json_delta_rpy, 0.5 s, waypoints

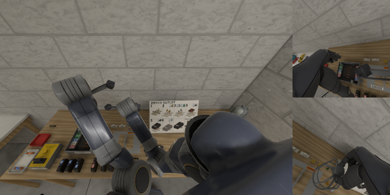R 472 -212 324, 0 0 -100, 77 -64 0, 14, tips 16 26 124, 16 65 125, 6 45 63, -10 43 56, -22 41 51. L 494 -33 469, 0 0 -100, -100 0 0, 96, tips 15 12 123, 21 -106 124, 4 -106 125, -13 -107 122, -28 -104 102. Base. Camera 102 -51 835, 60 -44 -67, -59 -81 0

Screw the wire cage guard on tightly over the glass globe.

{"right": {"position": {"x": 0.0, "y": 1.7, "z": 0.5}, "rotation": {"roll": 0.1, "pitch": -0.1, "yaw": -0.3}, "grip": 0.00, "thumb": {"thumb_x": 3.0, "thumb_y": 24.2, "thumb_z": -7.2}, "index": {"index_x": 3.3, "index_y": -23.3, "index_z": -8.6}, "middle": {"middle_x": 0.0, "middle_y": 0.0, "middle_z": -0.1}, "ring": {"ring_x": -0.1, "ring_y": 0.3, "ring_z": -0.2}, "little": {"little_x": 0.7, "little_y": -0.9, "little_z": 0.8}}, "left": {"position": {"x": -0.3, "y": 2.2, "z": 0.1}, "rotation": {"roll": 0.0, "pitch": -0.1, "yaw": 0.0}}, "base": {"forward": -1.1, "left": -5.1, "turn_left": -0.7}}
